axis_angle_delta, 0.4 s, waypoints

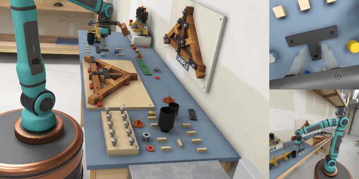R 480 225 29, 0 0 -100, 24 97 0, 36. Base. Camera -62 -1352 560, 41 80 -44, 91 -40 10

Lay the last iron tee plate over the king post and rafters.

position: -0.1 0.0 -1.6
base: 0.0 0.0 0.0
